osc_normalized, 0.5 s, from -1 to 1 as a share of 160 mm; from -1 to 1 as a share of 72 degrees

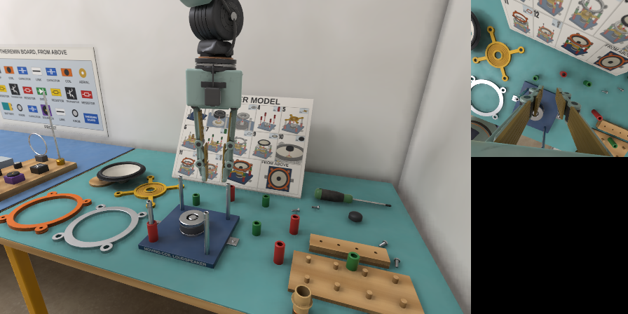R 641 -345 113, -3 1 -100, 26 -97 -2, 36. Camera 96 -565 375, 89 27 -36, 30 -95 2

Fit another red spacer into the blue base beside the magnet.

[0.315, -0.131, -0.128, 0.000, 0.000, 0.000, 0.59]
